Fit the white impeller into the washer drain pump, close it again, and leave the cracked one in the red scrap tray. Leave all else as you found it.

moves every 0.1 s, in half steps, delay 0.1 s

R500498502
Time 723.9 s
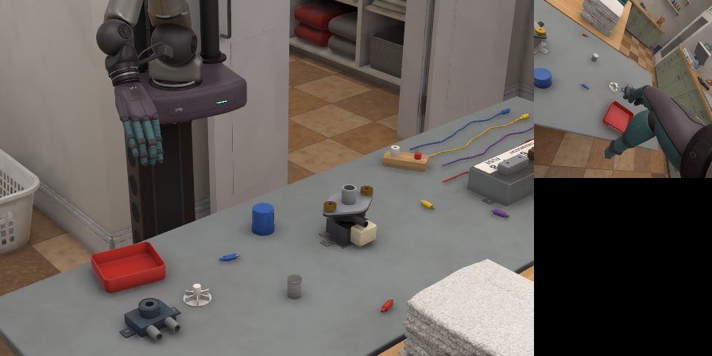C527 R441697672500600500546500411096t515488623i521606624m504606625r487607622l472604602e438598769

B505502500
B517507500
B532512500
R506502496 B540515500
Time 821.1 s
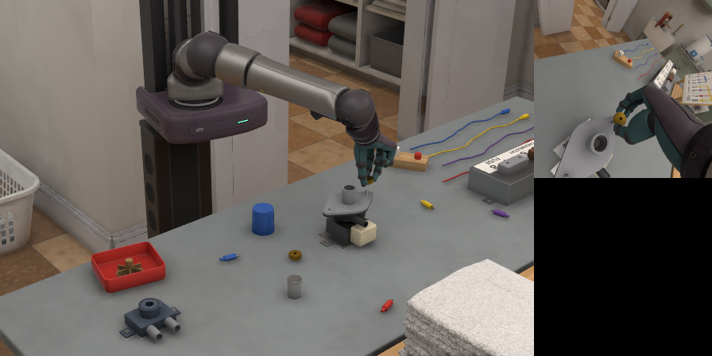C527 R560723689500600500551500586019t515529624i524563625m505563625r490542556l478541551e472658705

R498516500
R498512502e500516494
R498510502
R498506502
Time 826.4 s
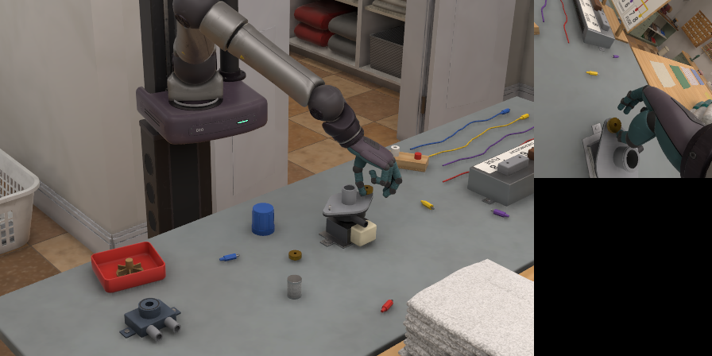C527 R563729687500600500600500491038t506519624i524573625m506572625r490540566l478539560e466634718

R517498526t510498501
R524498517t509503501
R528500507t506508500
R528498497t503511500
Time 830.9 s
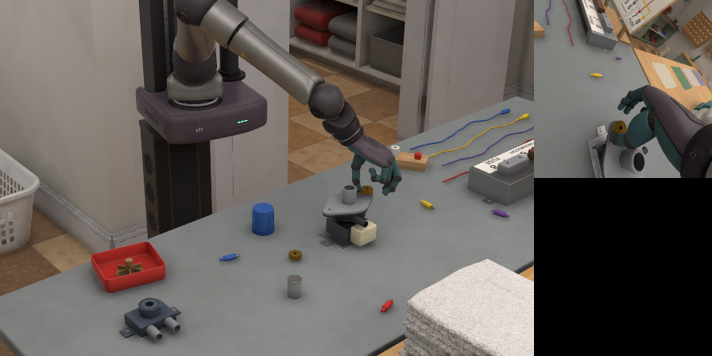C527 R565729691500600500600500492046t518511625i524573625m506572625r490540566l478539560e467632719

R526498499t502507500
R522498489t499509500
R515498480t496510499
R507498474t493511499
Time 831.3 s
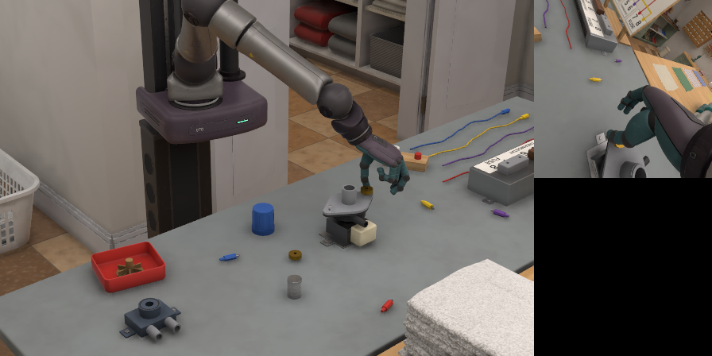C527 R569729691500600500600500492043t524515625i524573625m506572625r490540566l478539560e470633719

R497498470t491509499
R485500472t489504500
R473500479t489499500
R468502489t490494500
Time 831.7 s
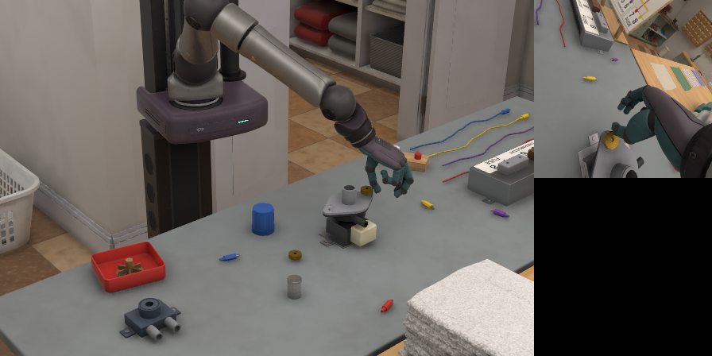C527 R569729686500600500600500491026t517532623i524573625m506572625r490540566l478539560e470635718

R464502501t492490501
R468502513t496487502
R475502523t500486502
R475500525t504487502
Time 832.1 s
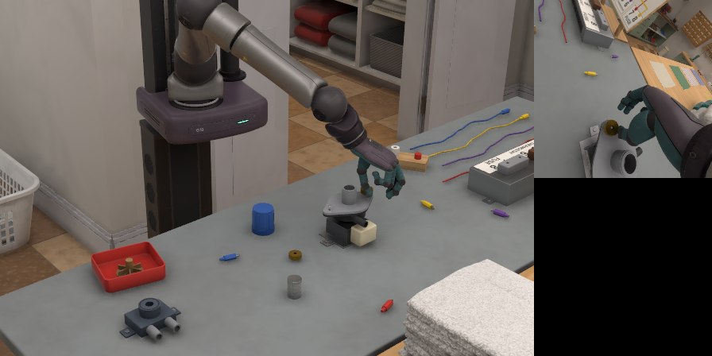C527 R564729686500600499600500491034t506524623i524573625m506572625r490540566l478539560e466634718

R471498523t508491501
R470496515t510495501
Rt506501500
R488500502t502505500
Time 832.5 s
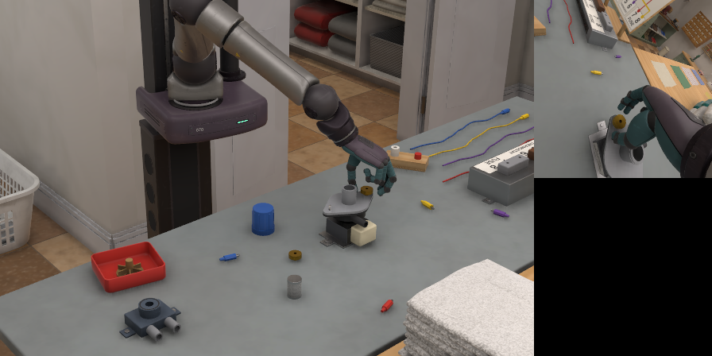C527 R560729689500600500600500492042t515515624i524573625m506572625r490540566l478539560e463632719

Rt500506500
hold
hold
R498498500500484500500t500503500i500497500m500498500
R498496500500464500500t500507499m500497500r500500499l501500499
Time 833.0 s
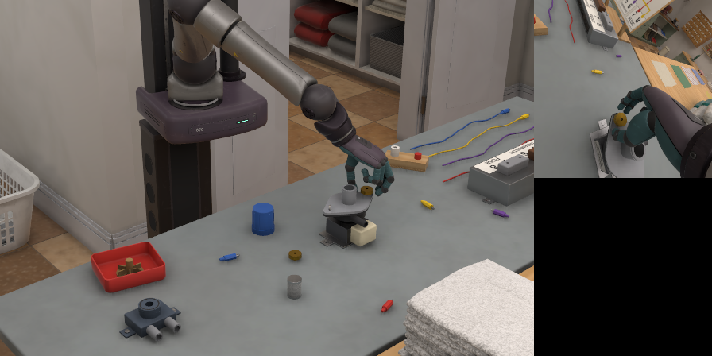C527 R560729689500600500600500492036t515521624i524572625m506572625r490540566l478539560e462633719

R498498500500436500500t500502500i500498500m500498500r501500500l501500500e472578441
R498498500500414500500t501510498i499496499m500495499r500500499l500500499
R498498500500402500500t500499500i500500501m500500501r500500501l500500501
R498498500502400500500i500501500m500501500
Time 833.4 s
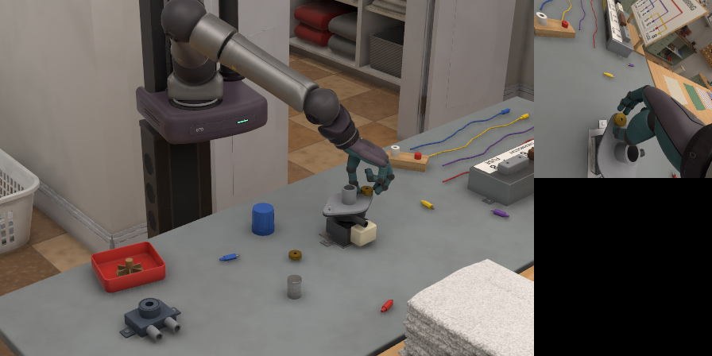C527 R560729689500600500597501523029t515526624i524569625m506569625r490540566l479539559e459642711

R498498502502414500500t499496501
R498498504502432500500t499502501i500494500m500495500
R498498502500460500500t500504500i500496500m500496500
R498498502500480500500t500506500i500495500m500495500
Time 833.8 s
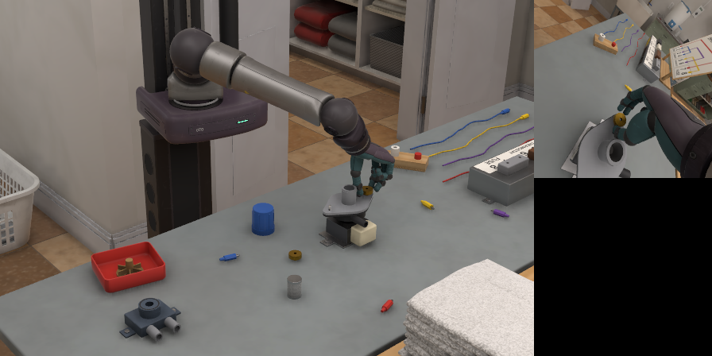C527 R560729689500600500570500571027t515525625i524567626m506567625r490540567l479539560e466657704

Rt500501500i500494500m500495500
R498498502500502500500i500495500
R498500502500518500500t500507498i500498499m500498499r500500499l500500499
R498500500500536500500t502520494i499495497m500495497r500500497l500500498
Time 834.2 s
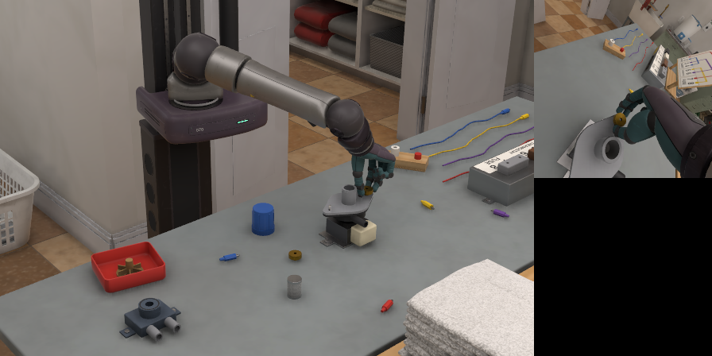C527 R560729689500600500567500574023t515525625i524563626m506563626r490540567l479539560e466657704

R498500500500566500500t503529490i498490496m499490495l501500497
R498498502500592500500t504529489i498488496m499488494r500500497
R498498502500610500500i498487496m499488495r500500497l501501497
R500498502500614498500r500500497
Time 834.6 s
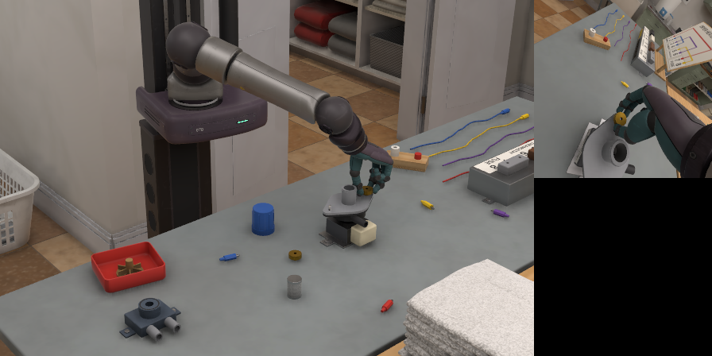C527 R560729689499600500591501542019t515529624i524564625m506564625r490540563l479539557e460646709

R500498504498616500500r500500497l500500498
R500500504498614500500m500488495r500500497l500500498
R500498502498604500500
R498498502498592498500r500501497l500501498e611416625
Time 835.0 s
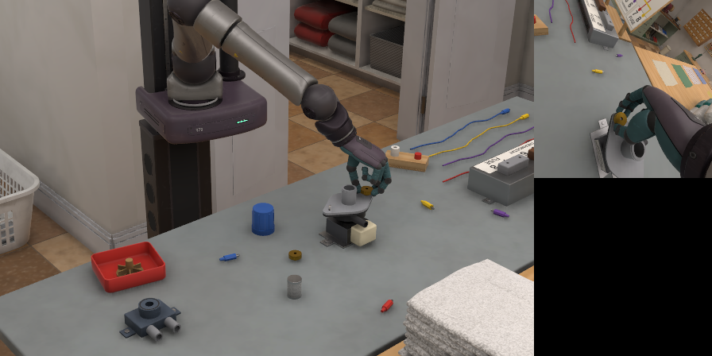C527 R560729689499600501597501476019t514529624i524563625m506564625r490540560l479540554e470625727

R498498502498582498500
R498498502498578500500e619460623
R500498502500574500500r500501499l500501498
R500498502500574502500e613494617
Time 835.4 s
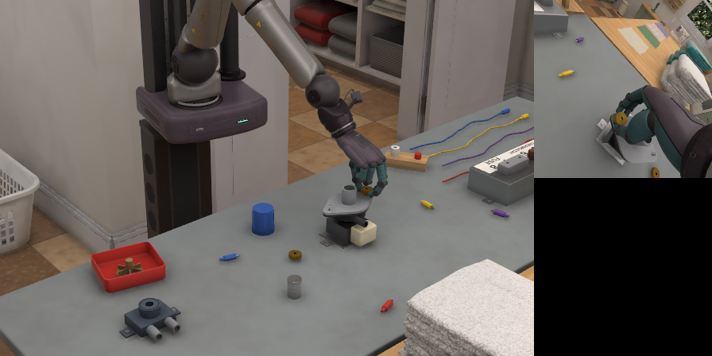C527 R560729689500600501574500432019t514530624i525563625m506564625r490541557l479540552e488616747

R500498500498576502500
R500498500498578502500t505527490r499501499l500501500
R500496500496582502500
R498496500498582502500e582538580
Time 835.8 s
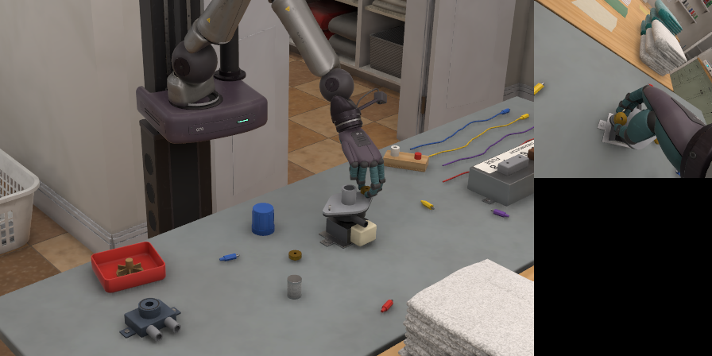C527 R560729689501600501537501407019t514530624i525563625m506564625r490542556l478542551e506619766

R500496500498574502500
R498498500498562502500
R498498502498542502500
Rt509528490m499486494r500501499
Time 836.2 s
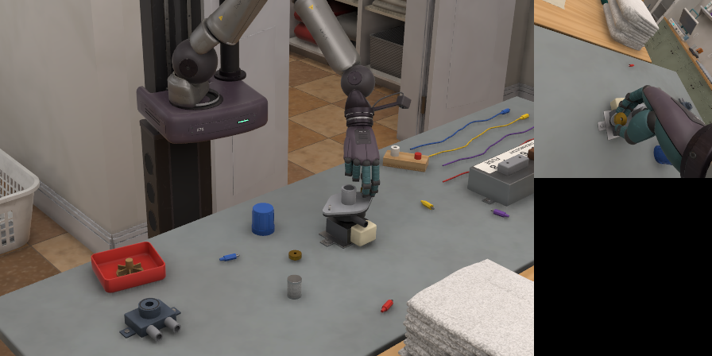C527 R560729689501600500496500400019t512529624i525563625m506564625r490542556l478542551e515624774

hold
hold
hold
R496498500t505517495i498492498m500491497
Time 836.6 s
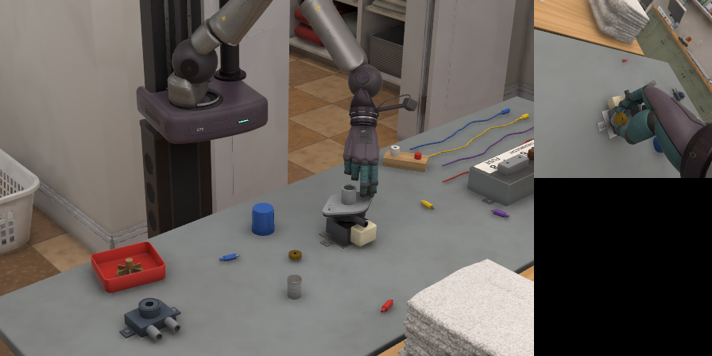C527 R560729689500600500491500400019t513530624i525563625m505565625r490543556l478542551e516625774

R496496500t500503500i500499500m500498500
R496482500t499498500i500502500m500502500
R496466500500498500500t499497500i500504500m500504500
R490438494500488500500t500493499i500508499m500508499r500499501l500499501
R480422487500476500500t501489500i499511500m500510500r500499502l500500503
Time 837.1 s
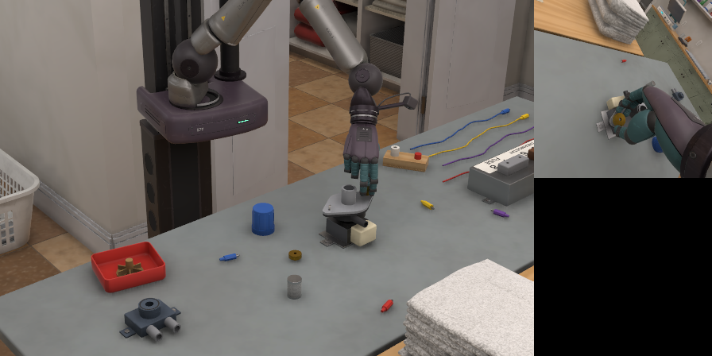C527 R560727689500600500491500400024t513527624i525565625m505567625r490543556l478542551e515624774

R459420467500466498500t502492500m501507500r500498506l500499504
R439432450500460498500r500499504l501498506
R420452434500460500500r500499507
R408472426500462500500t501500500r500499505l501500502
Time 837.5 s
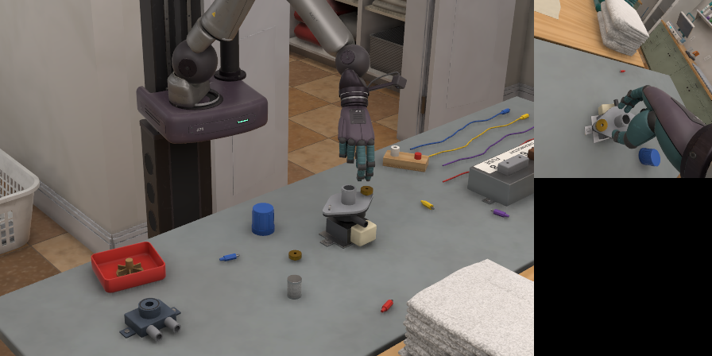C527 R553713683500600500511500401043t514518624i524576625m506576625r490541561l478540556e499614769

R404486422500464500500r500499503l500500502
R402494420500464500500r500500502
R402502420500462500500
R402514420500462500500e410506412
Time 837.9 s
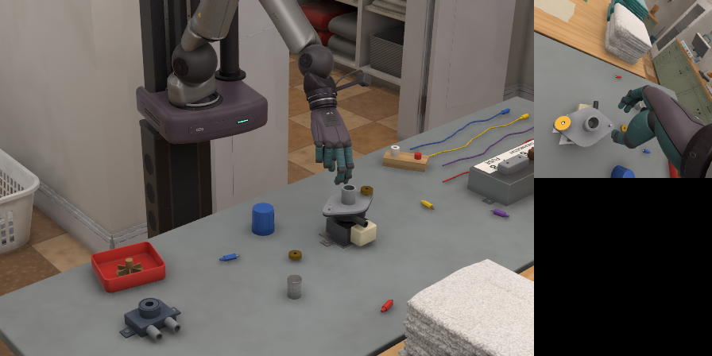C527 R539711671500600500530500405043t515518624i524576625m506576625r490540565l478540559e488611759

R410534428500460498500l501499501e408518406
R422556438500458498500e403532398
R441582455498458498500e403548390
R457600469498460500500e407562390
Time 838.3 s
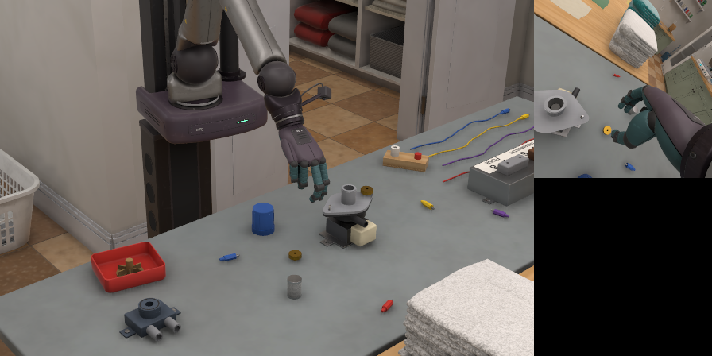C527 R523718658500600501554501416043t515518624i524576625m506576625r490540566l479539560e469616739

R476606483498464500500e421570398
R490604492500468500500e438572412
R496584500500474498500e456562431
R498562502500482498500e471548453
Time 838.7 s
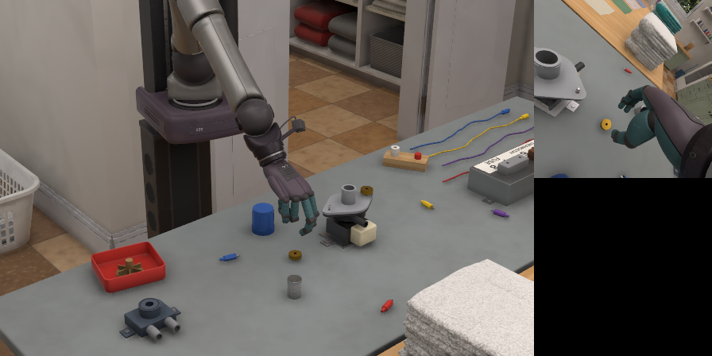C527 R519736654499600500570501429043t515518624i524576625m506576625r490540566l479539560e457627723

R498534502e483528474
Re492514488
hold
hold
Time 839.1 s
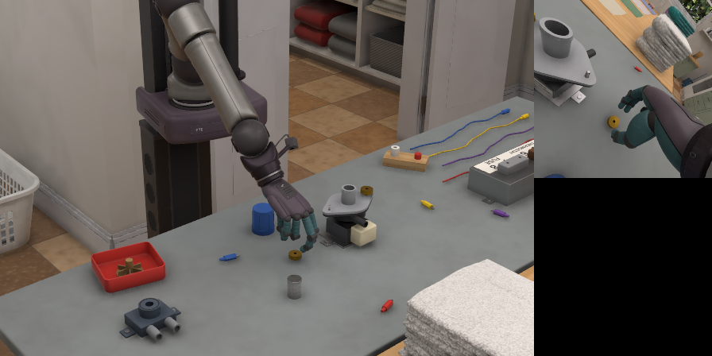C527 R519742654500600500574500433043t515518624i524576625m506576625r490540566l479539560e455631720

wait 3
R500498502
hold
hold
R500504502500488500500
R500510502500476500500
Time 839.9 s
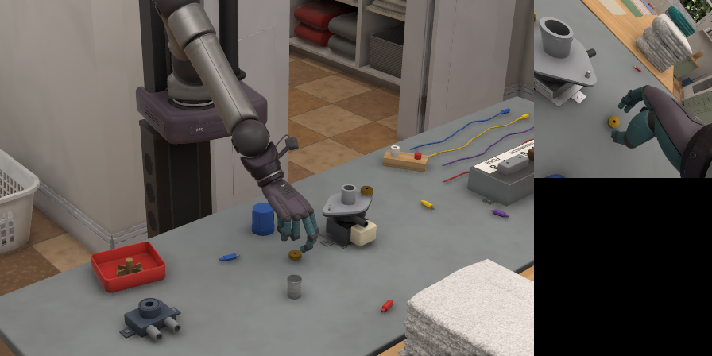C527 R519742654500600500575500433043t515518624i524576625m506576625r490540566l479539560e455631720

R498518502500468500500
R496524500498466500500
R498530500498476500500
R498532502t500505500i500495500m500495500
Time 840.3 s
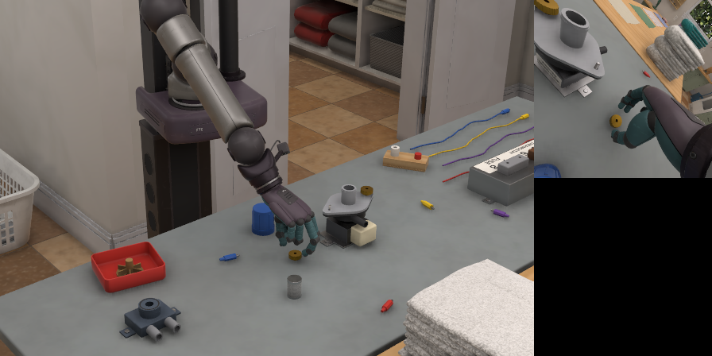C527 R519746654500600500586500449043t515518624i524576625m506576625r490540566l479539560e447638715

R500524502
Ri500495500m500495500
Rt500504500i500495500m500495500
Rt500504500i500495500m500495500
